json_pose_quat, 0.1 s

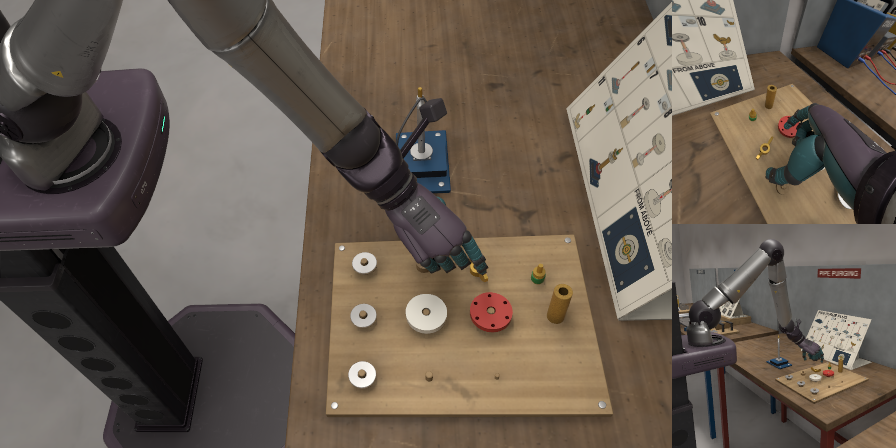R 577 -55 940, 31 21 -93, 56 -83 0, 48, tips 15 4 124, 15 90 126, 7 43 74, -10 40 66, -22 39 60. Base. Camera 519 -558 1689, -13 59 -80, 99 5 -13
{"arm": {"position": [0.577, -0.055, 0.940], "rotation": [0.056, -0.939, -0.286, -0.181], "gripper": 0.048, "thumb": [0.015, 0.004, 0.124], "index": [0.015, 0.090, 0.126], "middle": [0.007, 0.043, 0.074], "ring": [-0.010, 0.040, 0.066], "little": [-0.022, 0.039, 0.060]}, "base": [0.000, 0.000, 0.000]}

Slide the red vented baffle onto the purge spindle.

{"arm": {"position": [0.596, -0.116, 0.932], "rotation": [0.053, -0.942, -0.275, -0.186], "gripper": 0.049, "thumb": [0.016, 0.003, 0.125], "little": [-0.021, 0.039, 0.059]}, "base": [0.000, 0.000, -0.001]}
